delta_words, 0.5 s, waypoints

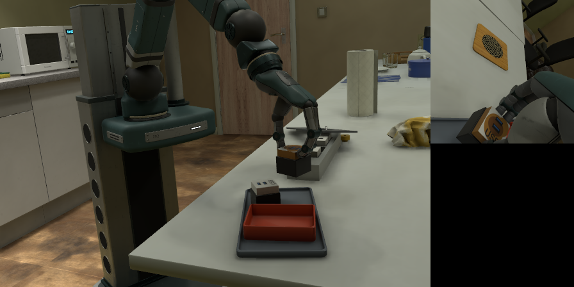R 124 205 752, -10 99 -8, 68 1 -73, 35, tips 16 21 124, 21 71 125, 5 71 126. Base. Camera 318, -2 24 97, 100 8 0

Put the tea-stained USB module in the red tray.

R left 38 near 95 tipnear 1 cw 6 close 15t502526493i499487497m500488495 B500500500
